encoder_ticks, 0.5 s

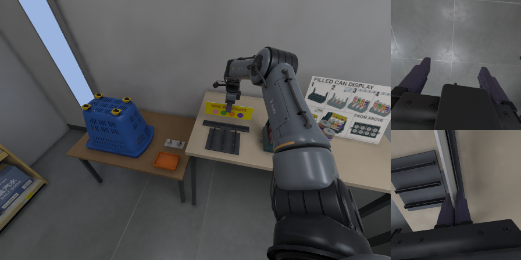R joints -39 116 -33 54 -24 54 -95, 268 -847 935, 0 0 -100, 11 -99 0, 7. L joints 28 -5 -9 68 0 -96 9, 584 153 746, 0 0 -100, 0 -100 0, 94. Torso joints 386. Base. Head -70 45. Camera 187 -77 1523, 24 -67 -71, -94 -34 0
1609,3363,1667,2659,1772,2661,970,7,2370,1995,1950,2817,2052,954,2155,94,386,0,0,2048,1248,2559

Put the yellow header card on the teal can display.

1813,3458,1475,2705,1725,2750,905,0,2369,1995,1950,2818,2052,953,2155,94,386,0,0,2048,1249,2559
